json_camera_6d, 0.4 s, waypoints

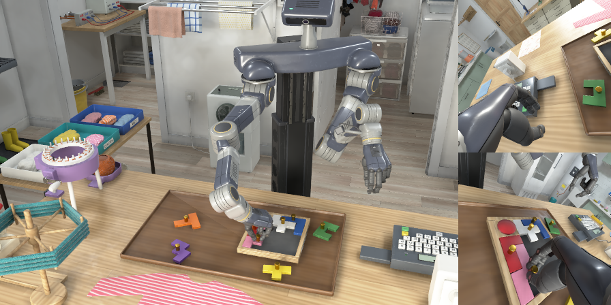R 90 265 1568, 2 82 57, 92 -24 32, 3, tips 15 36 124, 24 52 126, 6 57 125, -10 43 56, -22 42 51. L 456 110 1609, 3 89 46, -10 -45 89, 28, tips 15 -25 125, 23 -68 125, 6 -68 125, -10 -40 66, -21 -39 59. Base. Camera 999, -3 -89 -46
{"right": {"position": [0.090, 0.265, 1.568], "rotation": [-0.397, -0.512, 0.762, 0.917, -0.241, 0.317], "gripper": 0.003, "thumb": [0.015, 0.036, 0.124], "index": [0.024, 0.052, 0.126], "middle": [0.006, 0.057, 0.125], "ring": [-0.010, 0.043, 0.056], "little": [-0.022, 0.042, 0.051]}, "left": {"position": [0.456, 0.110, 1.609], "rotation": [-0.994, 0.073, -0.077, -0.101, -0.453, 0.886], "gripper": 0.028, "thumb": [0.015, -0.025, 0.125], "index": [0.023, -0.068, 0.125], "middle": [0.006, -0.068, 0.125], "ring": [-0.010, -0.040, 0.066], "little": [-0.021, -0.039, 0.059]}, "base": [0.000, 0.000, 0.000]}

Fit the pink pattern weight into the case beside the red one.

{"right": {"position": [0.090, 0.265, 1.568], "rotation": [-0.397, -0.512, 0.762, 0.917, -0.240, 0.317], "gripper": 0.001, "thumb": [0.015, 0.035, 0.124], "index": [0.024, 0.053, 0.126], "middle": [0.006, 0.058, 0.125], "ring": [-0.011, 0.043, 0.056], "little": [-0.021, 0.042, 0.051]}, "left": {"position": [0.446, 0.116, 1.610], "rotation": [-0.998, 0.003, 0.058, 0.050, -0.459, 0.887], "gripper": 0.029, "thumb": [0.015, -0.025, 0.125], "index": [0.023, -0.069, 0.125], "middle": [0.006, -0.068, 0.125], "ring": [-0.010, -0.040, 0.066], "little": [-0.021, -0.039, 0.059]}, "base": [0.000, 0.000, 0.000]}
